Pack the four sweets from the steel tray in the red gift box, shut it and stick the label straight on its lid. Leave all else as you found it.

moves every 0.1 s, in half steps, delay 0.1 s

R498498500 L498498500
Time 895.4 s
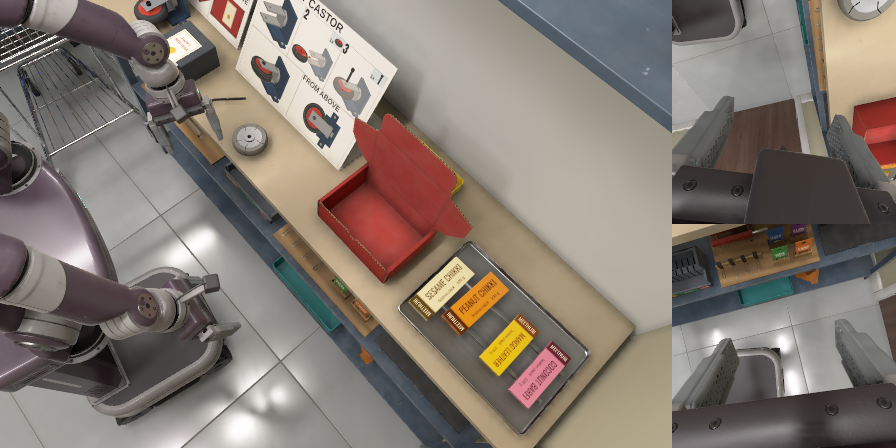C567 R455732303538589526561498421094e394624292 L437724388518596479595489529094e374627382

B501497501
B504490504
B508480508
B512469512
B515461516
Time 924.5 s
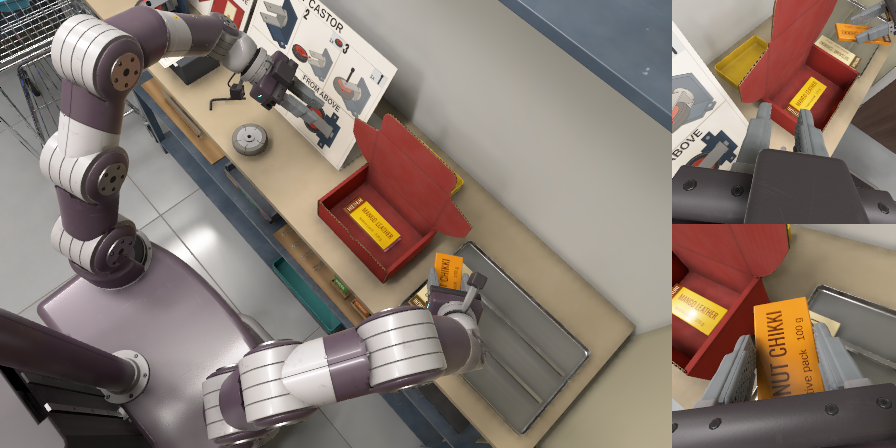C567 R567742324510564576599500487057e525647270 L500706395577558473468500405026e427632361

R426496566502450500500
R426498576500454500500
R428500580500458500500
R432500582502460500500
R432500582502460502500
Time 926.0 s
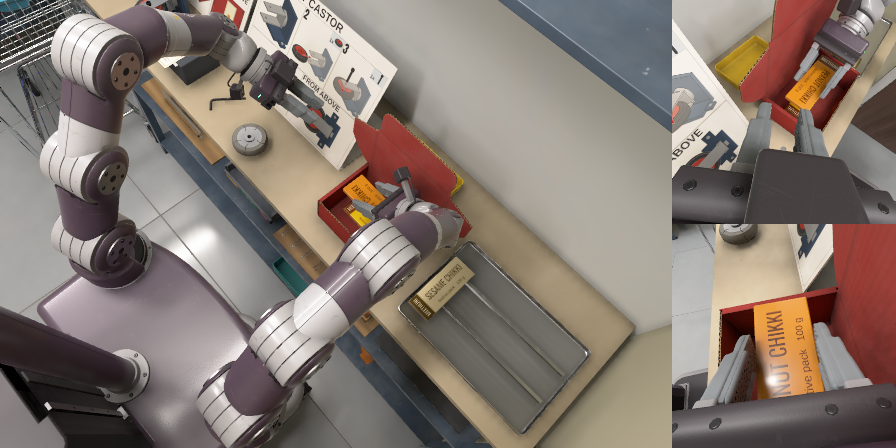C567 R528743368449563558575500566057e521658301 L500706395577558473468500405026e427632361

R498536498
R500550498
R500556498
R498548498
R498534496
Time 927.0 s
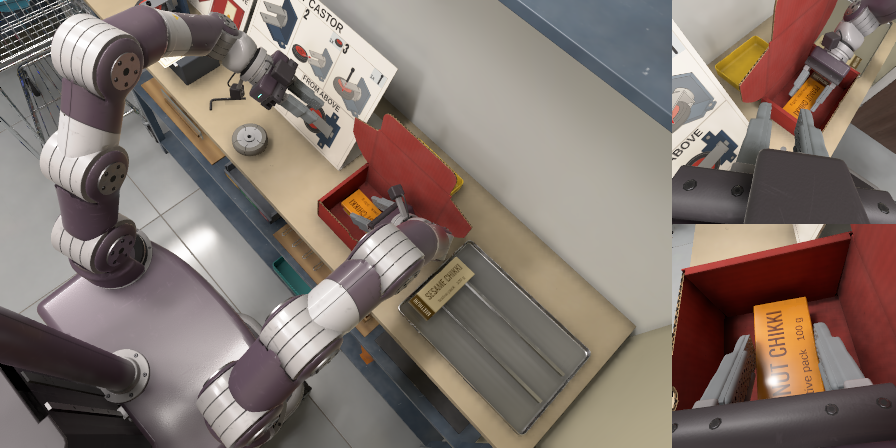C567 R528761368449563558575500566060e526670305 L500706395577558473468500405026e427632361

hold
hold
R498494498
R500474498
R500452498500500500503
R504428492500504500500
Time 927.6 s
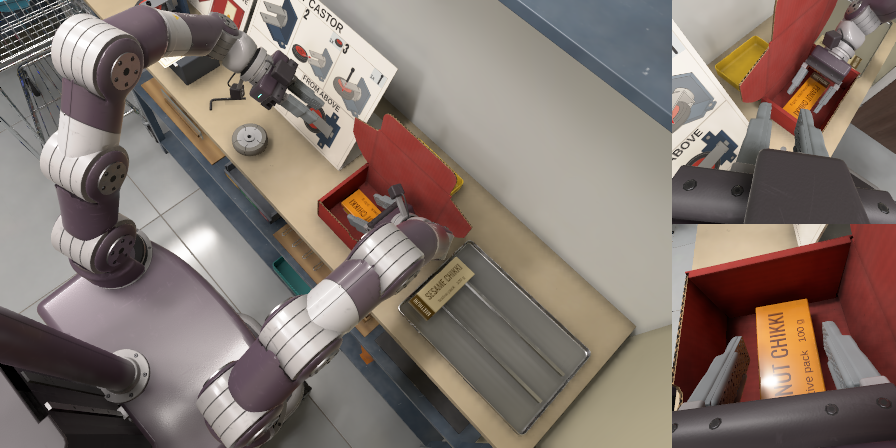C567 R528759368449563558575500566072e525669304 L500706395577558473468500405026e427632361

R514414480500510500500
R533432453502522500500
R552460429502536502500
R564478420502544502500
R566486416502544500500
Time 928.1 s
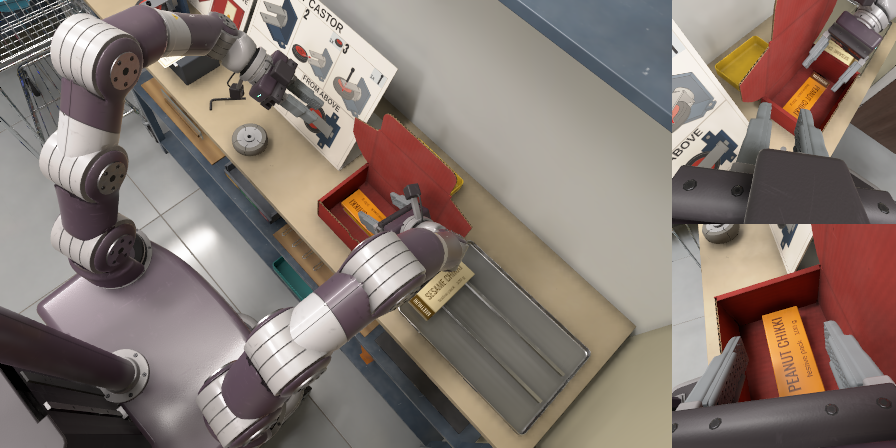C567 R535742359460562567586500552075e522654293 L499706395577557473467500405026e427632361

R566488414502544500500e507470440 Le502502502
R564488416500546500500
R558490419500548500500
R550492425502550500500
R540492435502550500500
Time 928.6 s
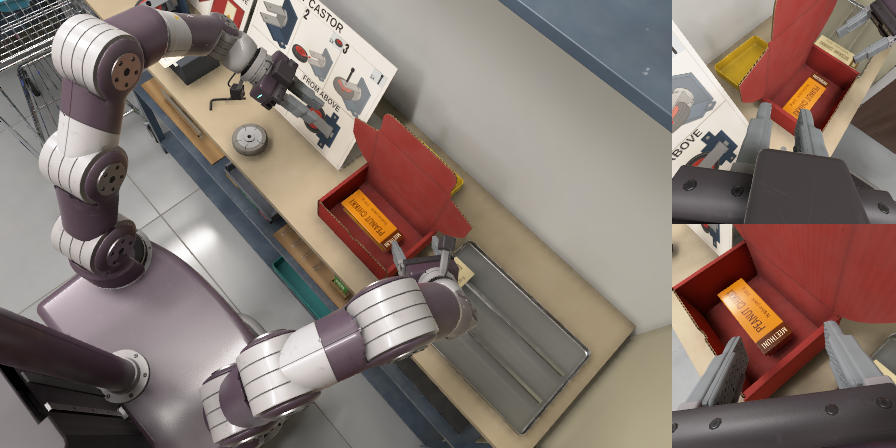C567 R553738336492561579599500510075e522645276 L500706395577558473467500405026e427632361

R531492443502550500500
R521494450502548500500
R511496456500550500500
R505496462500550498500
R499498464500550498500
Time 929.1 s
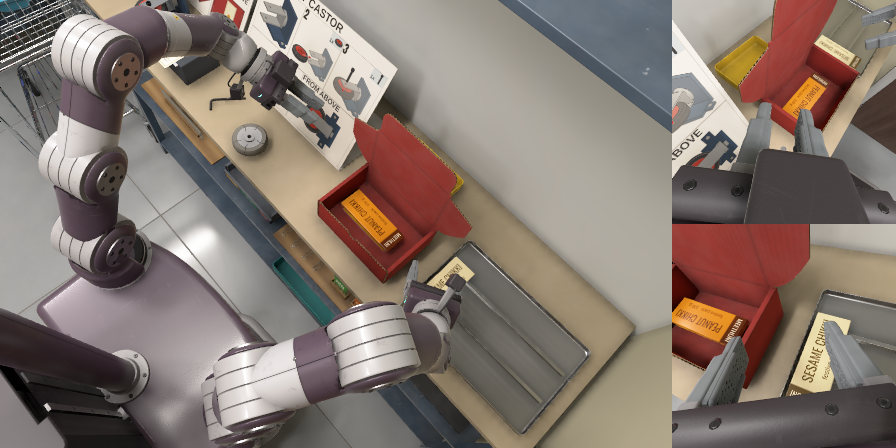C567 R561737322528559576594500465075e515641269 L500706395577558473468500405026e427632361

R497498468502550500500
R497498470502546500500
R497498474500534498500
R498498482500522498500e464504499 Le502500500
R498500492500512500500e472506497
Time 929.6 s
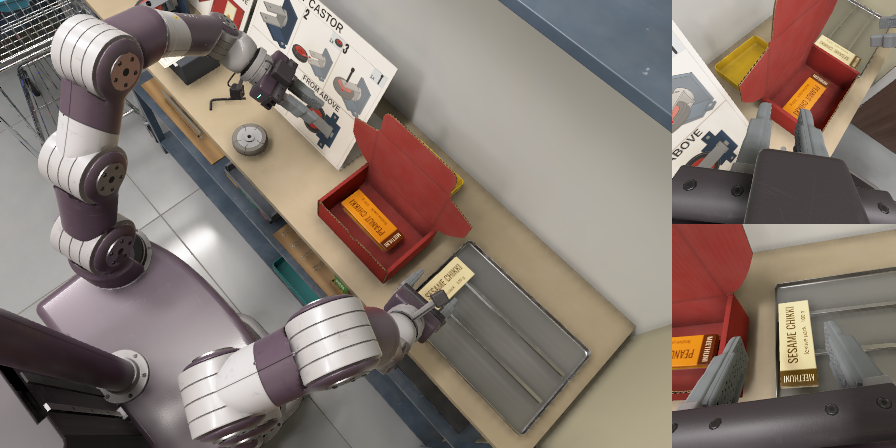C567 R560736313558557558571500430075e504639270 L499706395577558473468500405026e427632361

hold
R498498498
hold
R502500500
R512514510e512518508 Le500498500
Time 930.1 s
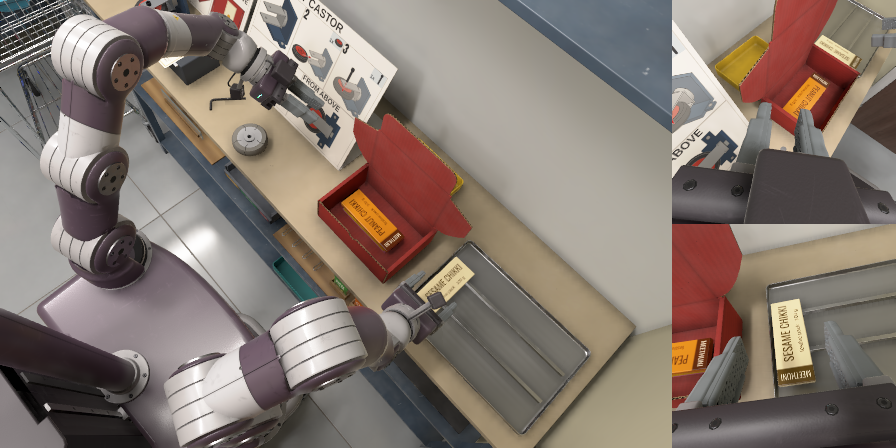C567 R560736312560557555567500426075e501639270 L500706395577558473468500405026e427633361

R523532523e522536517 Le500498502
R539550537e533554527 Le500500504
R549562545e541568533 Le500500502
R543560541e539566531 Le502500500
R535554533500500500500e531560525 Le502500500
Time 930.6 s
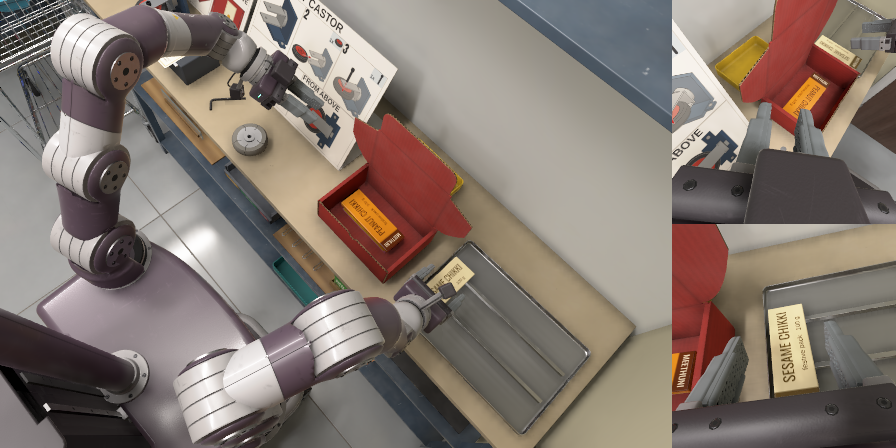C567 R569747320560558555568500426075e508651275 L500706395577558474468500405026e427632361

R523548523e524554519 Le502500500
R516542514e516548512 Le498500502
R510538510e512544508 Le504502502
R508534506e510538506 Le504502502
R504520502
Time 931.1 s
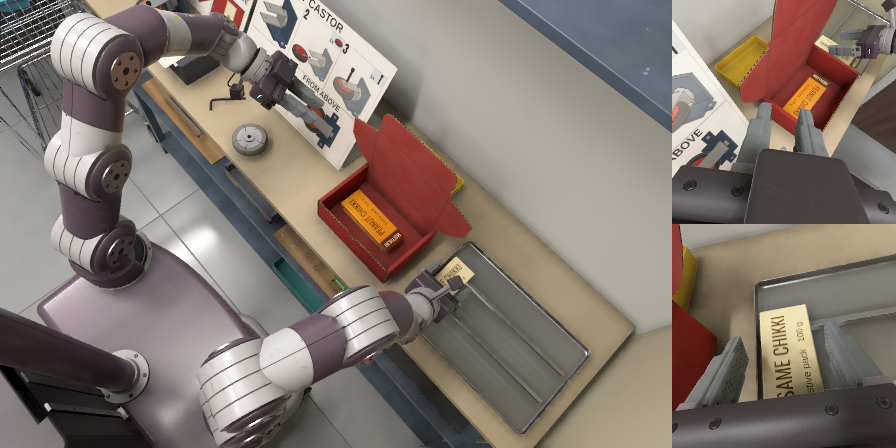C567 R576760327560558555568500426075e514665280 L500706395577558474468500405026e427632361

R500506500500500500460
R498498498500500500460
R498496498500500500460
R498498500500500500490
R498494500500500500490
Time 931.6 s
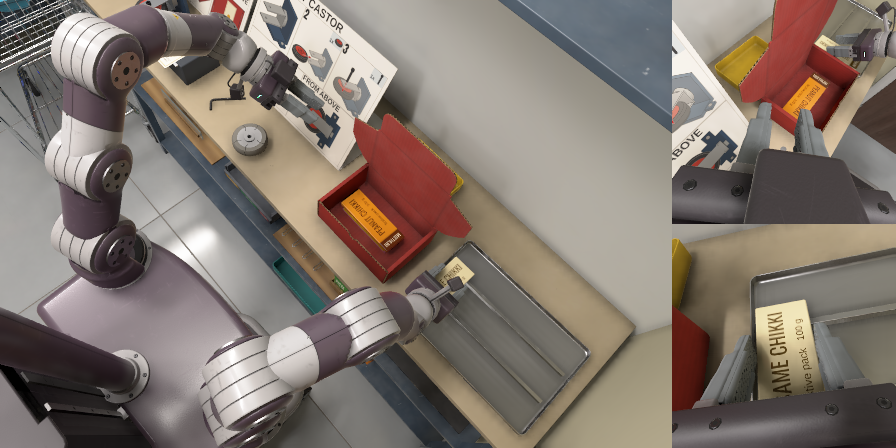C567 R577763327560558555568500426057e515668280 L500706395577558473468500405026e427632361

R494474494500500498490
R488450490500498498500
R480430486500486500500
R476424485500474500500
R478438487500462500500
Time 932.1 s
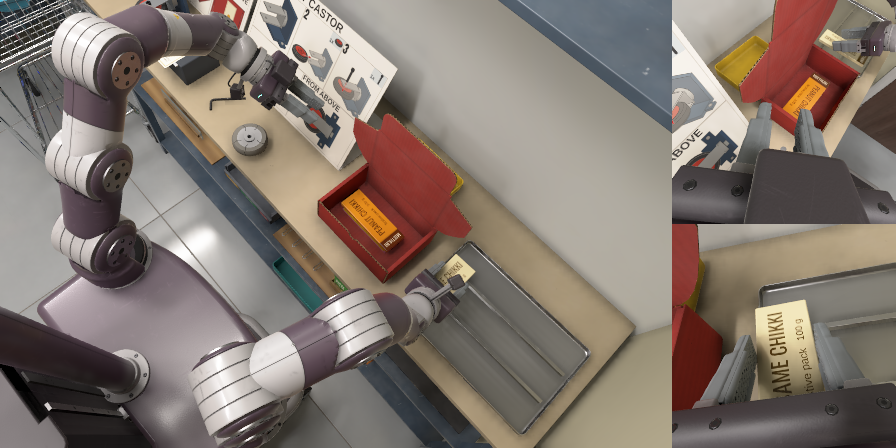C567 R575754326558557558571499429057e511660277 L500706395577558473467500405026e427632361

R478458491500452500500
R478474493500448502500
R476480497500446502500
R470484503500446502500
R464486513500446500500
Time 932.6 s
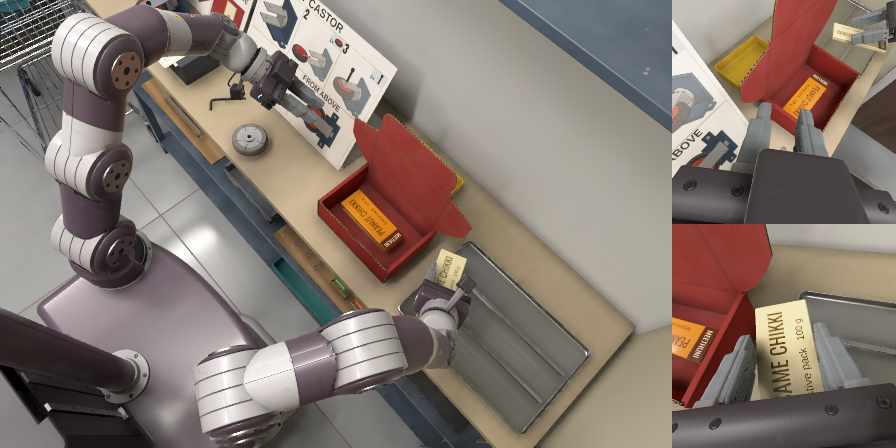C567 R569743324529558576594500465057e515652269 L500706395577558473468500405026e427632362

R455488527500448500500
R447490543500448500500
R436496562500450500500
R430500576502452502500
R426500584502454500500
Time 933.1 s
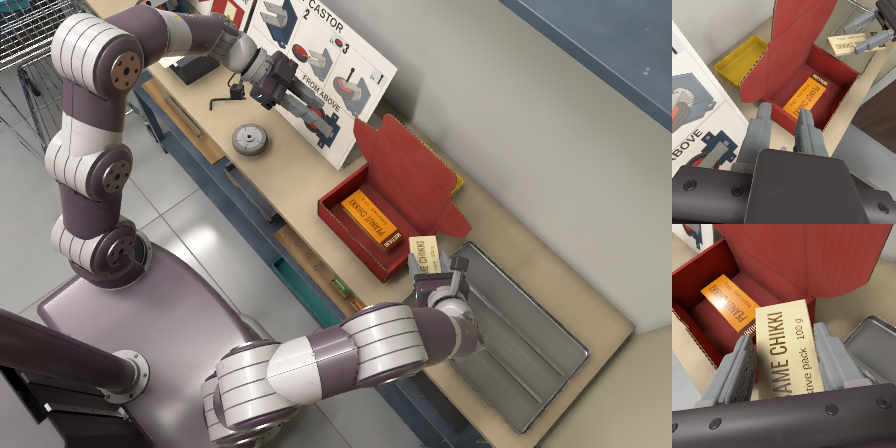C567 R556741334490558581599500512057e521653273 L500706395577558474468500405026e427632361

R426500584500456500500
R426500584500456500500
R428502582502458500500
R436502574502462500500
R446500563502468500500
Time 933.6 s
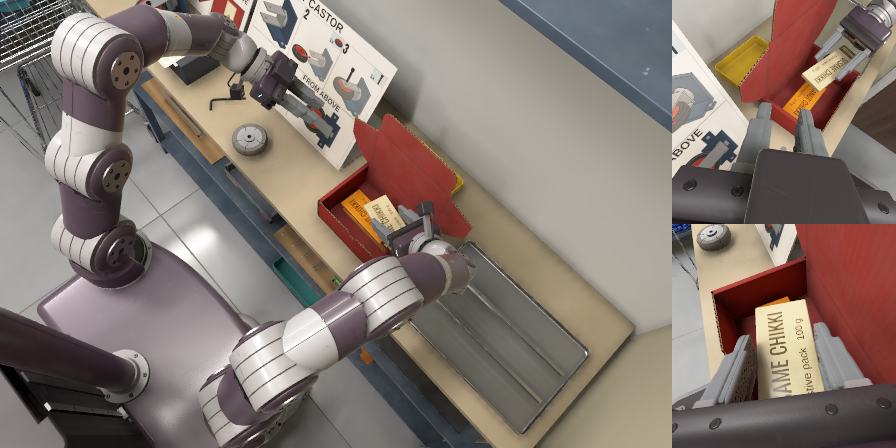C567 R537742357458558570586500552057e521659290 L500706395577558474468500405026e427632361

R463498543502478500500
R475498523500488500500
R488498508
hold
R500498498502500500500
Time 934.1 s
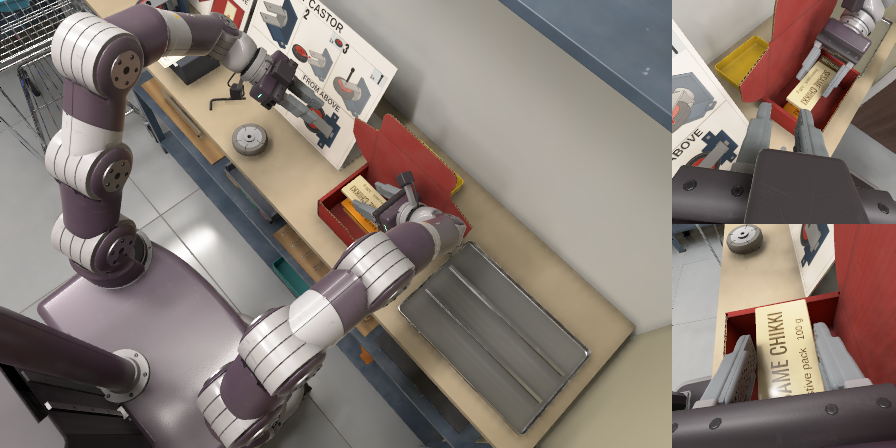C567 R528742368446558561575501566057e520663298 L499706395577558473468500405026e427632361

hold
hold
R500522498
R500546498
R502552498500500500500
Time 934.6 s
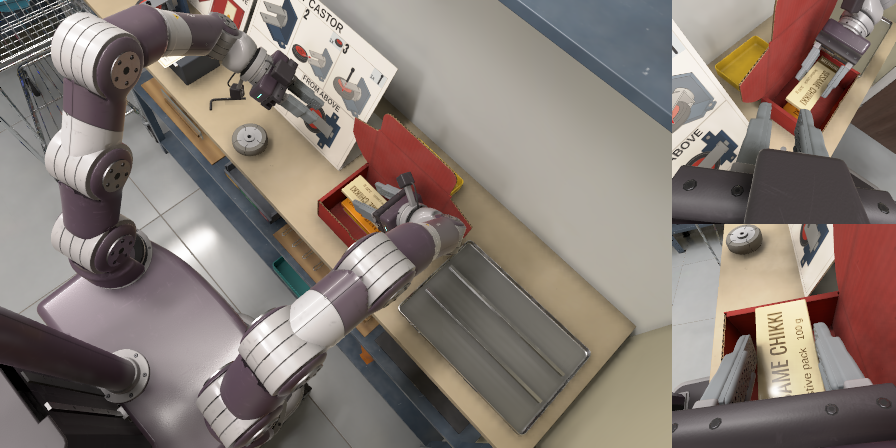C567 R528744368446558561575500566057e521664299 L499706395577558473468500405026e427632361

R502546496
R500536496
R498526498
R498512498
R498502498500500500515
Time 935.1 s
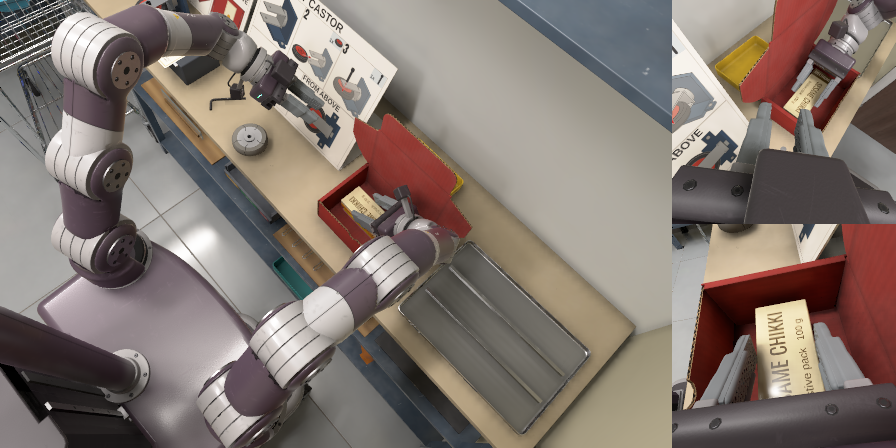C567 R528756367445557561575500567057e524673301 L500706395577558473468500405026e427632361

hold
hold
hold
R500494500
R500474500
